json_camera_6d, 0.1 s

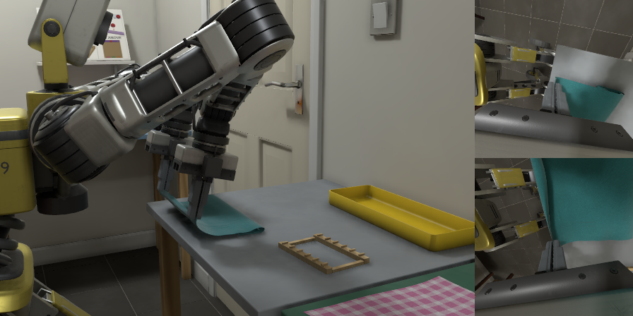R -81 103 967, -21 97 9, 89 16 43, 2. L -169 64 1171, -21 97 9, 89 16 43, 2. Base. Camera 347, -1 -98 -20
{"right": {"position": [-0.081, 0.103, 0.967], "rotation": [-0.407, -0.171, 0.898, 0.888, 0.156, 0.432], "gripper": 0.002}, "left": {"position": [-0.169, 0.064, 1.171], "rotation": [-0.406, -0.172, 0.898, 0.888, 0.157, 0.431], "gripper": 0.002}, "base": [0.000, 0.000, 0.000]}

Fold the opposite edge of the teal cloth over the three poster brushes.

{"right": {"position": [-0.087, 0.128, 0.969], "rotation": [-0.406, -0.175, 0.897, 0.886, 0.163, 0.433], "gripper": 0.003}, "left": {"position": [-0.175, 0.089, 1.174], "rotation": [-0.406, -0.172, 0.897, 0.886, 0.166, 0.433], "gripper": 0.003}, "base": [0.000, 0.000, 0.000]}
